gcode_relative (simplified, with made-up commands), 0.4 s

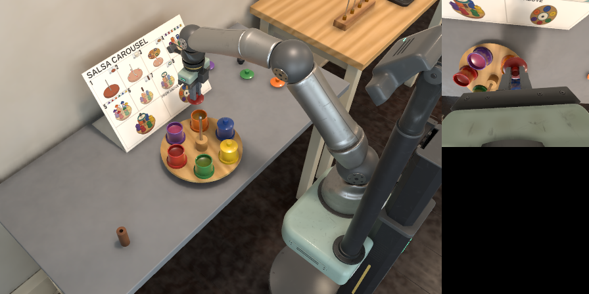R 589 84 166, 0 0 -100, 17 -99 0, 17. Base. Camera -180 816 1203, 42 -47 -78, -74 -67 0

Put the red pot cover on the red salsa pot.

G91 G1 X-35.0 Y82.6 Z-0.7 A0.0 B0.0 C9.0 S0.0
